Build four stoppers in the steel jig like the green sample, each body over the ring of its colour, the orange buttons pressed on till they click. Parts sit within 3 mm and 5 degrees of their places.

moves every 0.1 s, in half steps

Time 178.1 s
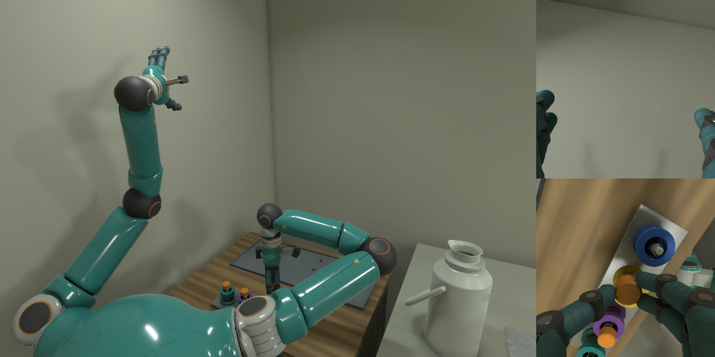C519 R501657458500600501495501400017t500483645i512517647m488517647e565612421 L439505479508491599514599508126t500575645i512426647m488426647e419580446

B488502463
B495501482
hold
hold
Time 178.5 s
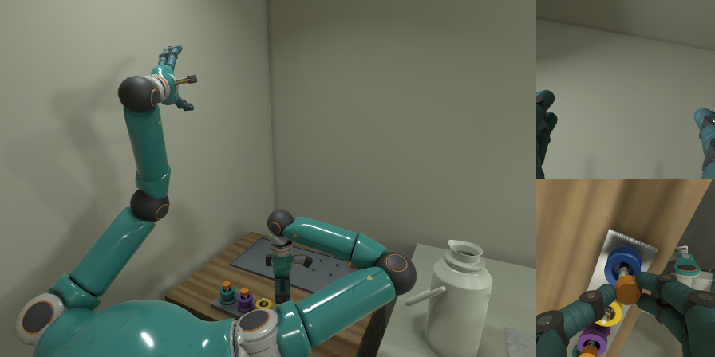C519 R507657450500600501488501401017t500483645i512517647m488517647e568612408 L446505475514491599515599507126t500575645i512426647m488426647e424580444

hold
hold
hold
hold
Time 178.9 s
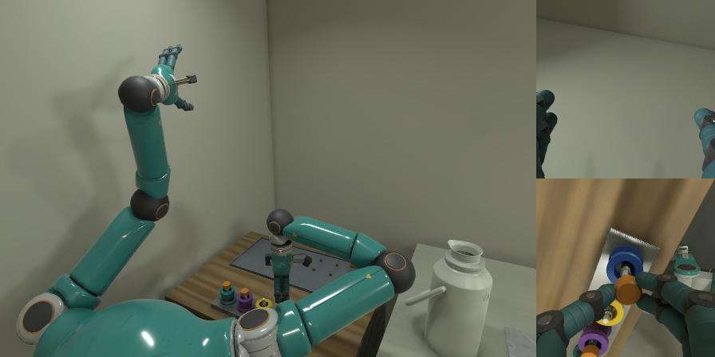C519 R507657450500600501489501401017t500483645i512517647m488517647e567612409 L446505475514491599515599507126t500575645i512426647m488426647e424580444

R500510504
R502522506
R502526504
R502524502498500502500t500509497i500491497m500492497
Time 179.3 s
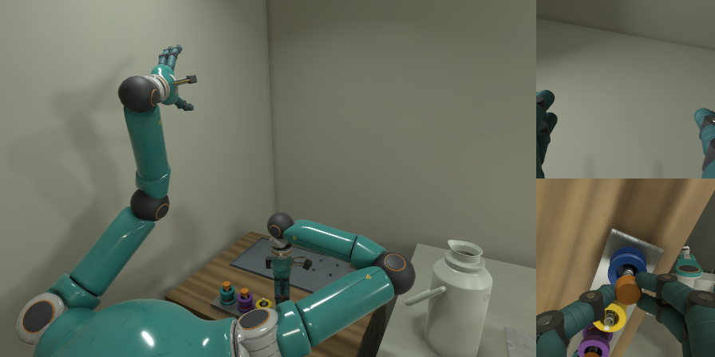C519 R507660451500600501488501401017t500483645i512517647m488517647e568614409 L446505475514491599515599507126t500575645i512426647m488426647e424580444

R500520500
R500514500
R500516500
R500518500t500508498i500494498m500494498
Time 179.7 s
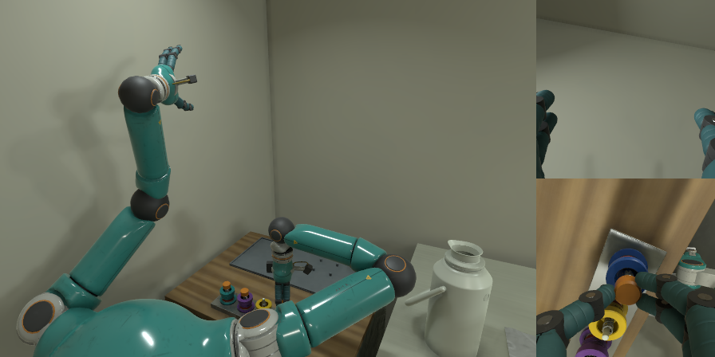C519 R507665451500600500488500401017t500483645i512517646m488517646e568615409 L446505475514491599515599507126t500575645i512426647m488426647e424580444

Rt500503499i500498499m500498499
R500500500t500499500i500501500m500501500
R500498500t500498500i500502500m500502500
R500496500t500497500i500503500m500503500
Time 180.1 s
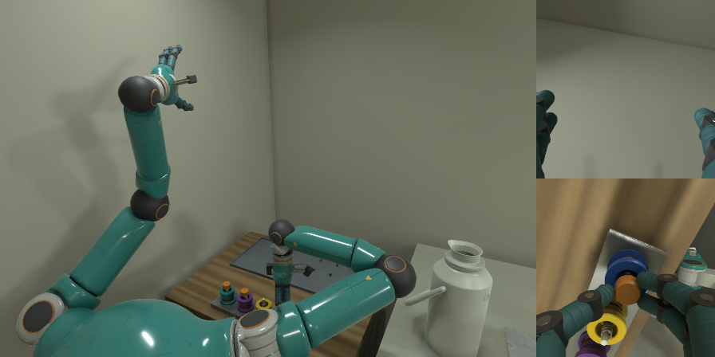C519 R507666451500600500488500401020t500481646i512518647m488518646e568615409 L446505475514491599515599507126t500575645i512426647m488426647e424580444

R500488500t500497500i500503500m500503500
R500480500t500505500i500496500m500496500
R500478500m500496500
R500482498m500495500
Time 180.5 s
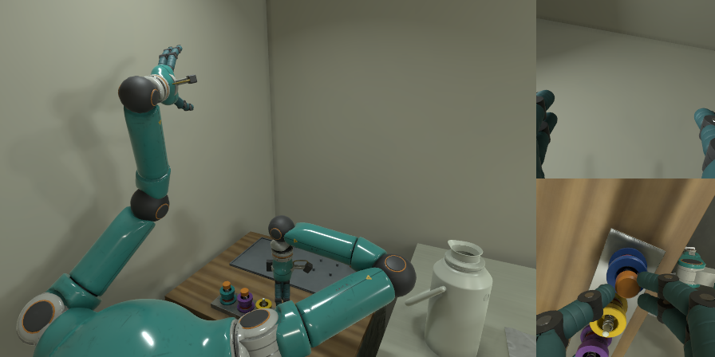C519 R507662451500600500488500401018t500483646i512517647m488518646e568614409 L446505475514491599515599507126t500575645i512426647m488426647e424580444

R500488498t500506500i500495500m500495500
R500492500t500506500i500495500
R500498500t500506500i500495500m500495500
R500502500t500506500i500495500m500495500
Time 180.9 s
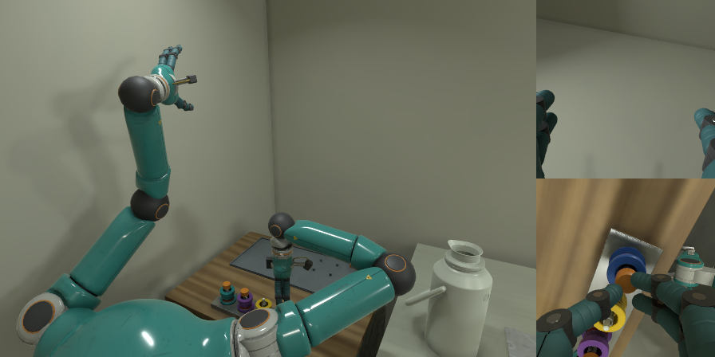C519 R507660451500600500488500401007t500489646i512513647m488513646e568614409 L446505475514491599515599507126t500575645i512426647m488426647e424580444

R500504500t500505500i500495500m500495500
R500506500i500495500m500495500
R500506500i500495500m500495500
R500506500t500502500i500499500m500499500
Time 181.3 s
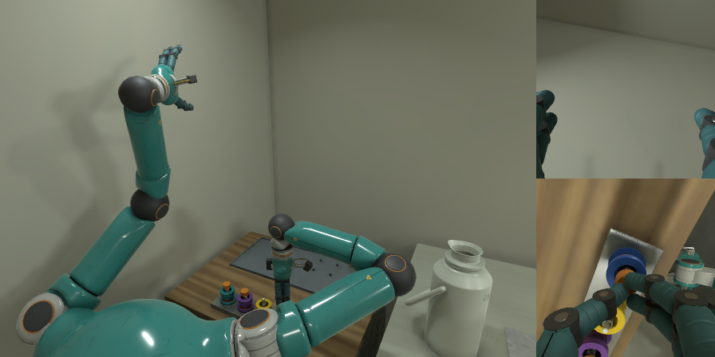C519 R507661451500600500489500401000t500494646i512507647m488507647e568614409 L446505475514491599515599507126t500575645i512426647m488426647e424580444

R500514500t500506497i500496498m500497498
R500520500t500508496i500494497m500495497
R500526498t500510495i500492497m500492497
R500530496i500493497
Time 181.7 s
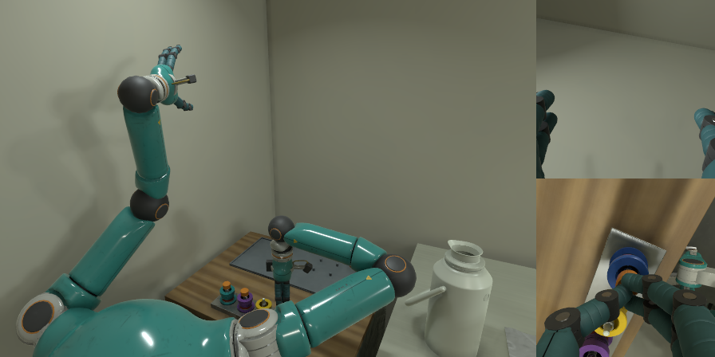C519 R507663451500600501488501401000t500498644i512504645m488504645e568615409 L446505475514491599515599507126t500575645i512426647m488426647e424580444

R502532496i500494498
R502536496
hold
hold
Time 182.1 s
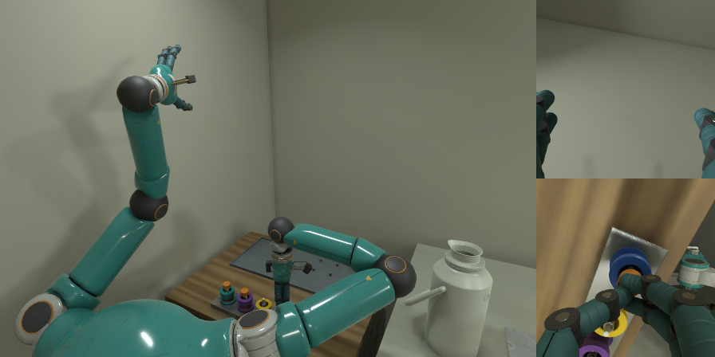C519 R507663451500600502488502401000t500498643i512503644m488503644e568615408 L446505475514491599515599507126t500575645i512426647m488426647e424580444

hold
R502516496t500505498i500497499m500498499
R502500496t500494500i500506501m500506501
R502496496t500483502i500516502m500515502
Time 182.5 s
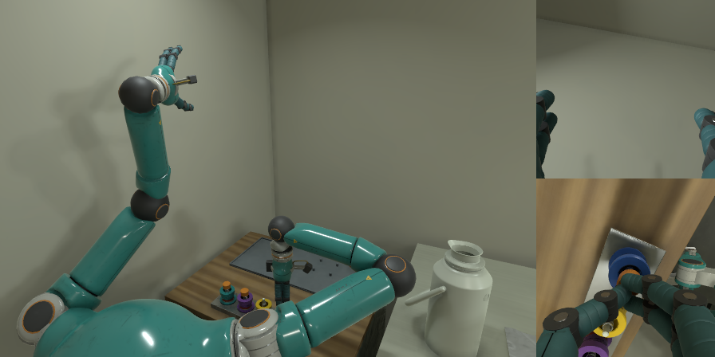C519 R507663451500600500488500401000t500495643i512505645m488506645e568615409 L446505476514491599515599507126t500575645i512426647m488426647e424580444

R502494498t500480502i500518502m500517502
R500494500
R500494500
R500496500m500503500
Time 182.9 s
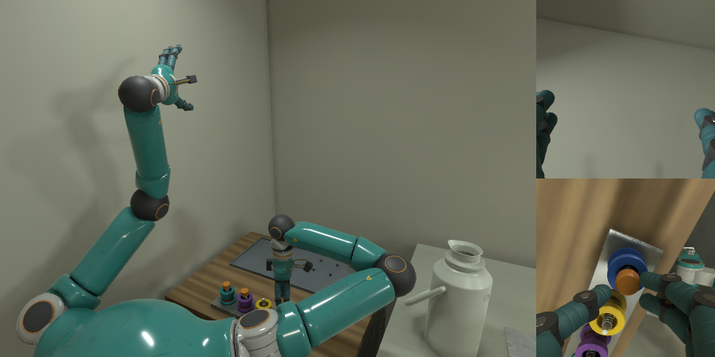C519 R507662451500600500489500401026t500478646i512521647m488520647e568614409 L446505475514491599515599507126t500575645i512426647m488426647e424580444

hold
Rm500501500
hold
R500496502t500505500i500496500m500496500
R506482508500504500500i500495500m500495500
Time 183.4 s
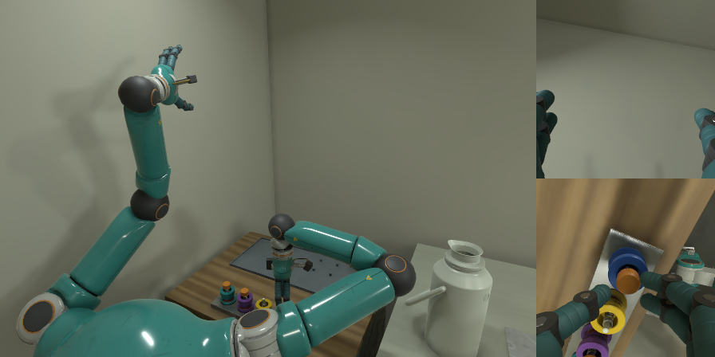C519 R507661451500600500488500401026t500478646i512521647m488521647e568614409 L446505475514491599515599507126t500575645i512426647m488426647e424580444

R517470519500508500500t500505500i500495500m500495500
R539472539500510500500t500505500i500495500m500495500
R556482560500512500500t500505500i500495500m500495500e500498498
R568490570500514498500t500505500i500495500m500495500e500500502
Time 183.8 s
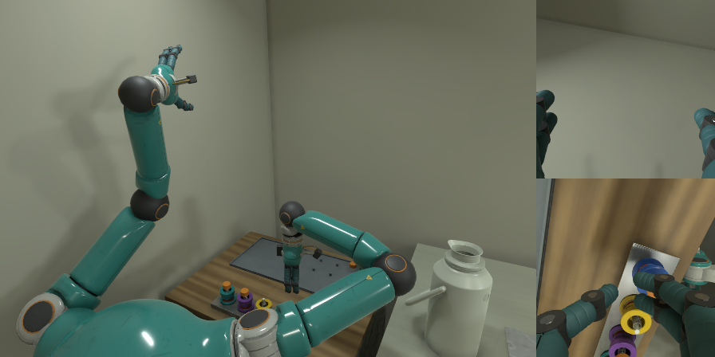C519 R517655461499600500480499402012t500485646i512514647m488514647e568614409 L446505475514491599515599507126t500575645i512426647m488426647e424580444

R572492574502514498500t500505500i500495500m500495500e498502508
R572494572502514498500t500502499i500498499m500498499
R572496574500514500500t500506498i500495499m500496499
R572498574500514500500t500502499i500498499m500499499
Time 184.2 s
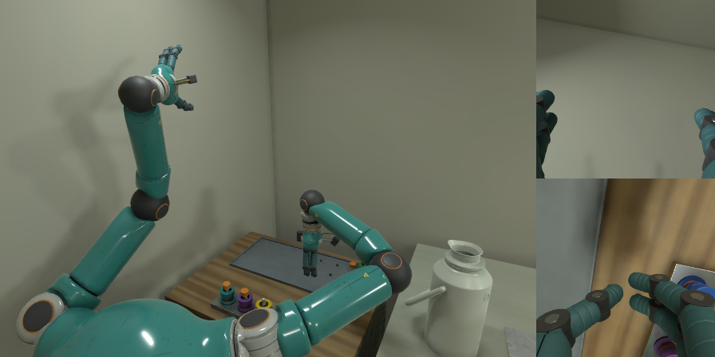C519 R532654476499600499470499405003t500490644i512510646m488510646e567615412 L446505475514491599515599507126t500575645i512426647m488426647e424580444

R572498576502512498500t500505498i500496499m500496499
R572498574502512498500t500507497i500494498m500494498
R570500574502514498500t500508497i500494498m500494498
R570502574502514498500t500495502i500503501m500503501
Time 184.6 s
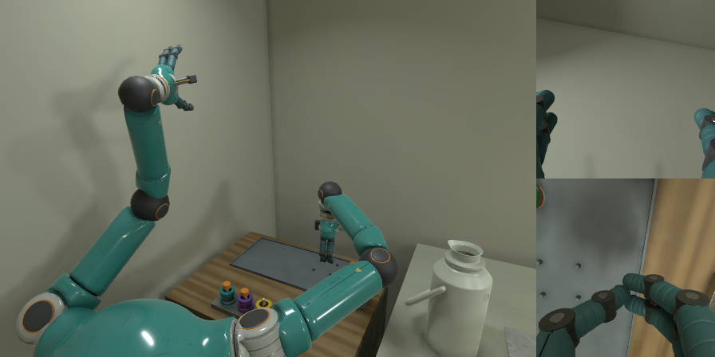C519 R548654492499600500460499408000t500496642i512506645m488506645e563617420 L446505475514491599515599507126t500575645i512426647m488426647e424580444

R572502574502514498500t500494503i500504502m500504502
R568502572502514498500
R564504570502512498500m500501501
R550508556502510498500
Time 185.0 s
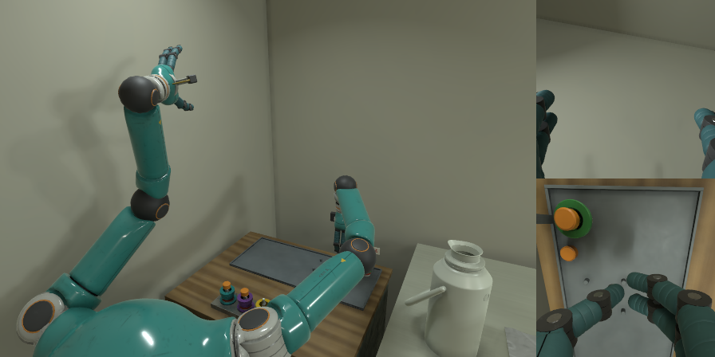C519 R562655506499600500452499412002t500490645i512509647m488510646e554618434 L446505475514491599515599507126t500575645i512426647m488426647e424580444

R535510539502510496500
R517506521
R504500508500502498500
R500500502
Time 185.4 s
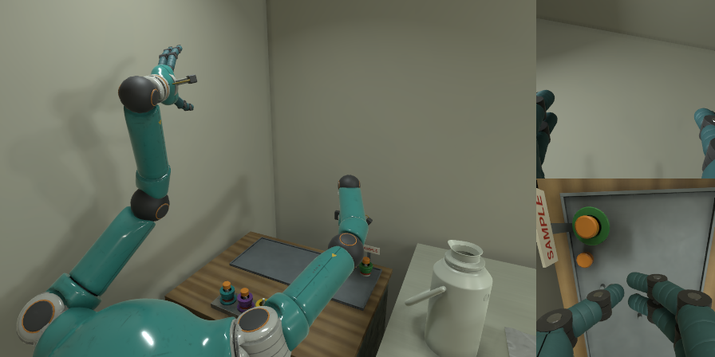C519 R566656510500600500449500414002t500490645i512509647m488509646e548617440 L446505475514491599515599507126t500575645i512426647m488426647e424580444

hold
hold
B503495502
B508487505
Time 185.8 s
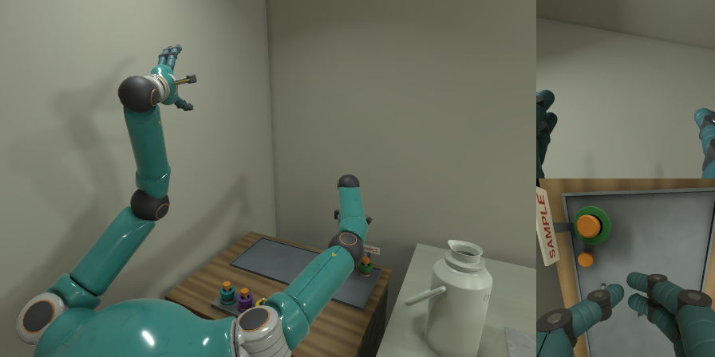C519 R566656511500600500449500414002t500490645i512509647m488509647e549617440 L446505475514491599515599507126t500575645i512426647m488426647e425580444

B514479509
B517473510
B518472511
B516475510
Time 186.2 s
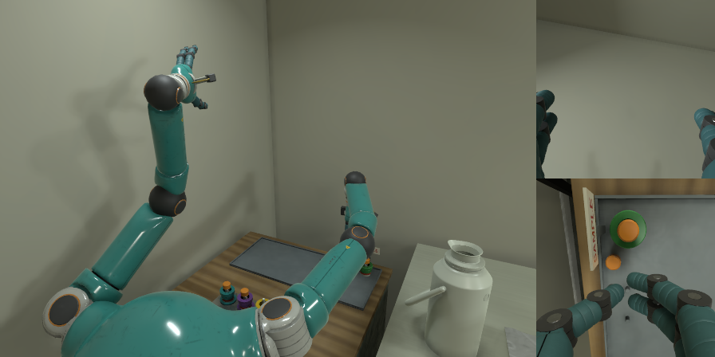C519 R574656521500600500452500413002t500490645i512509647m488509646e558617449 L456505482511491599514599507126t500575645i512426647m488426647e433580449

B513481508
B507489504
hold
hold
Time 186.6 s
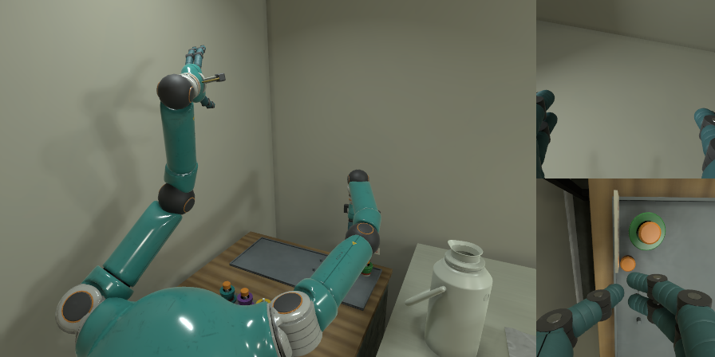C519 R577657524500600500453500412002t500490645i512509647m488509646e562617453 L459505485510491599514599507126t500575645i512426647m488426647e438580452

hold
hold
hold
hold
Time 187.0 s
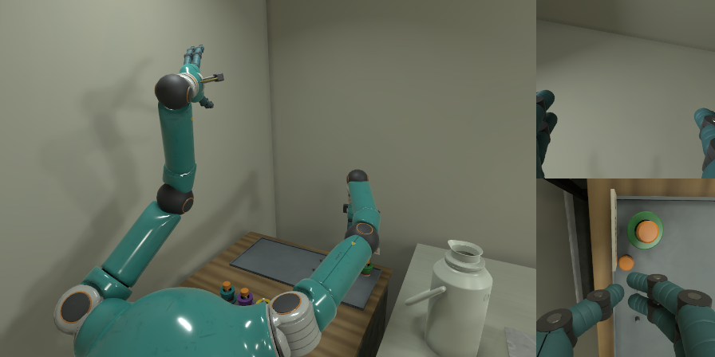C519 R576656524500600500453500412002t500490645i512509647m488509646e562617453 L458505484510491599514599508126t500575645i512426647m488426647e438580452

hold
hold
hold
R498526500
R498552502
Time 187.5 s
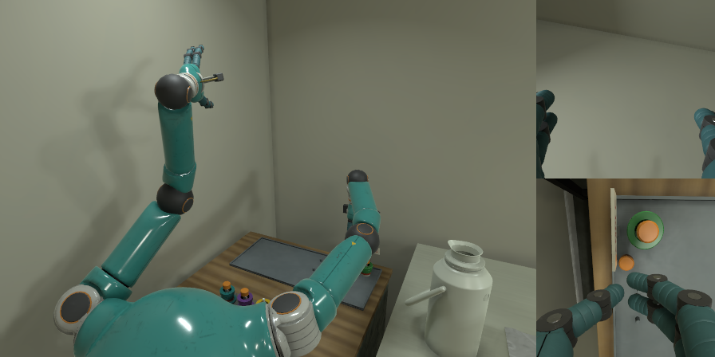C519 R576658524500600500453500412002t500490645i512509647m488509646e563618453 L458505484510491599514599508126t500575645i512426647m488426647e438580452

R498564502500502500500
R498562502
R498562500500502500500
R500560500
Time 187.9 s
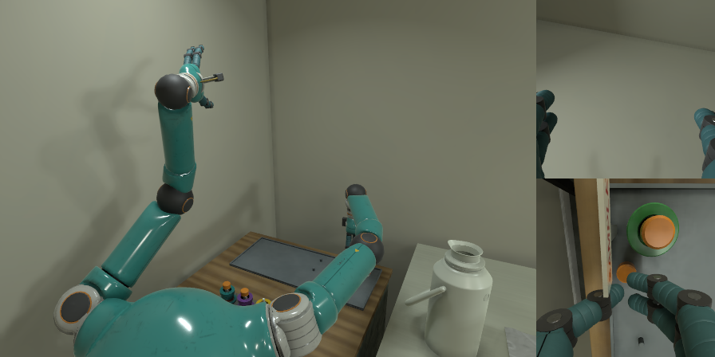C519 R576670524500600500452500412002t500490645i512509647m488509646e565625451 L458505484510491599514599508126t500575645i512426647m488426647e438580452

R500544500
R500526500
R500514500
R500508500
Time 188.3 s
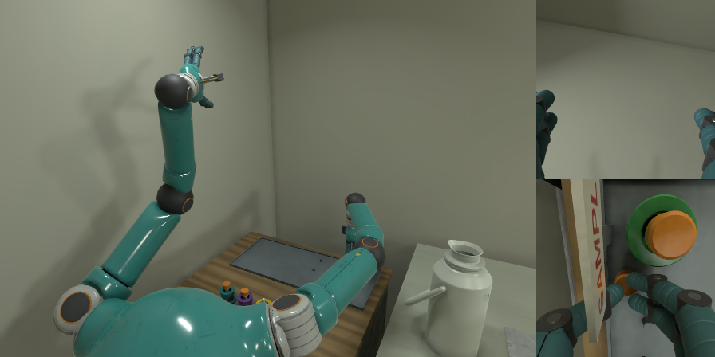C519 R576679524500600500451500413002t500490645i512509647m488509646e566628451 L458505484510491599514599508126t500575645i512426647m488426647e438580452

R500504500
hold
hold
R500502500
R500504500
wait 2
R500504500
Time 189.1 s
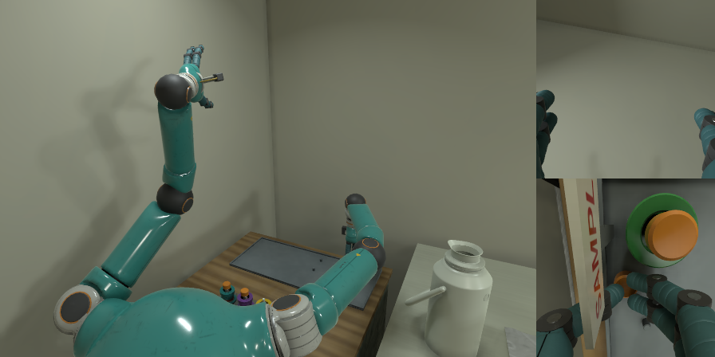C519 R576679524500600500451500413002t500490645i512509646m488509646e566628451 L458505484510491599514599508126t500575645i512426647m488426647e438580452

R496502498
R492502494m500501501
R488504490i500502501
R486504488m500502501
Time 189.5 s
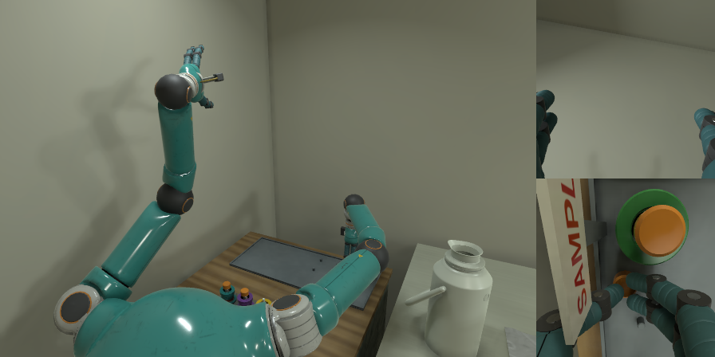C519 R574679523500600500451500413002t500490645i512508646m488508646e568628449 L458505484510491599514599508126t500575645i512426647m488426647e438580452

R486502486500500502500
R488504488m500503501
R490504492
R494504494i500503501
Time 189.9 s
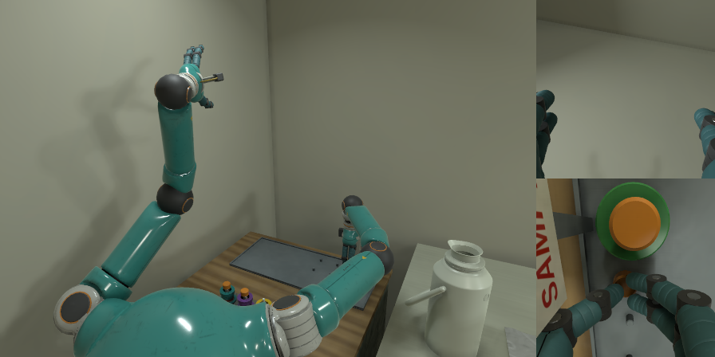C519 R572679521500600500451500413002t500490645i512509646m488509646e571628446 L458505484510491599514599508126t500575645i512426647m488426647e438580452

Rm500503501
hold
R500504500
hold
R500502500t500497500i500506501m500506501
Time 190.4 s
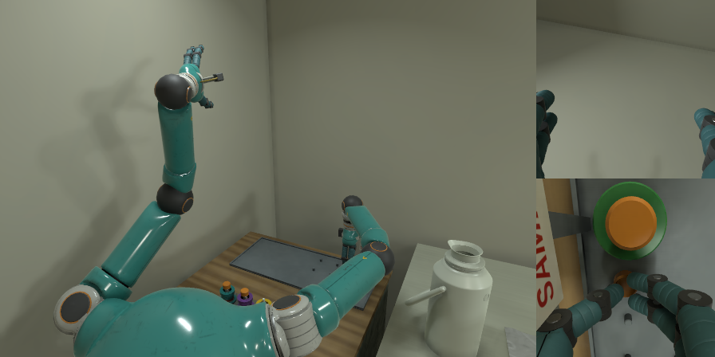C519 R572679520500600500451500413003t500490645i512509646m488510646e571628446 L458505484510491599514599508126t500575645i512426647m488426647e438580452

R500498500498502498500i500507501
R500484502m500506501
R498462504500500500500i500502500m500501500
R494440510t500491500i500506499m500506499
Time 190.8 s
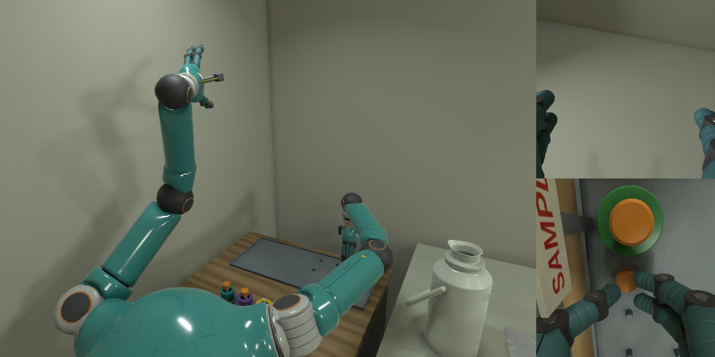C519 R572675521500600500451500413011t500487645i512516647m488515647e570627447 L458505484510491599514599508126t500575645i512426647m488426647e438580452

R489426520t500489500i500508499m500509499
R487432526t500490500
R487454524m500505500
R489476518
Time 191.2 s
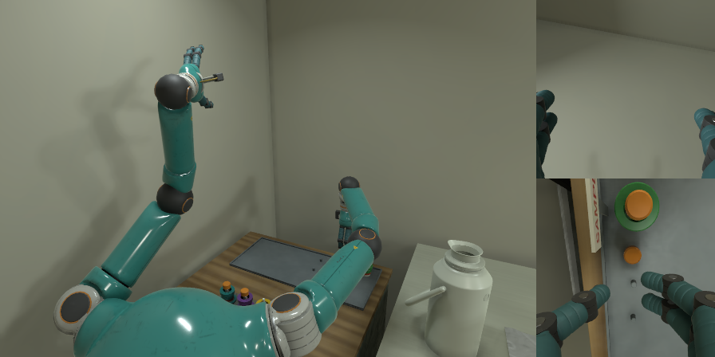C519 R569662525500600500451500413030t500476645i512523646m488523646e563621453 L458505484510491599514599508126t500575645i512426647m488426647e438580452

R496490508500500498500
hold
hold
hold
